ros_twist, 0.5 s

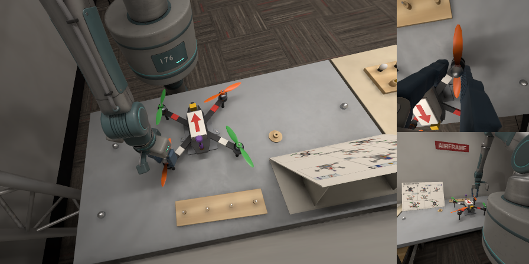R 526 -202 115, 1 0 -100, -70 -71 0, 31. Base. Camera 790 -118 684, -45 10 -89, 45 89 -12

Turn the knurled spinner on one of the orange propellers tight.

twist: {linear: {x: 0.003, y: 0.002, z: 0.001}, angular: {x: -0.01, y: 0.00, z: 0.09}}
gripper: {position: 0.000}
cmd_vel: {linear: {x: 0.000, y: 0.000}, angular: {z: 0.000}}
